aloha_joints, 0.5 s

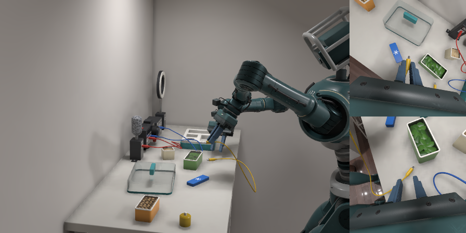R joints 70 26 -75 81 -85 66 -44, 513 4 46, -3 58 -81, 100 5 0, 29. L joints 126 35 -126 121 -102 81 121, 464 212 152, 44 36 -83, 63 -78 -1, 11. Torso joints 405. Base. Camera -105 1788 666, 41 -88 -25, -90 -42 2
[2.197, 0.606, -2.204, 2.107, -1.787, 1.406, 2.109, 0.10, 1.224, 0.447, -1.314, 1.421, -1.477, 1.150, -0.772, 0.26, 0.405, 0.000, 0.000, 0.000]

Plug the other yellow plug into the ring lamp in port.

[2.197, 0.606, -2.204, 2.108, -1.787, 1.406, 2.109, 0.00, 1.222, 0.473, -1.359, 1.550, -1.659, 1.025, -0.376, 0.26, 0.405, 0.000, 0.000, 0.000]
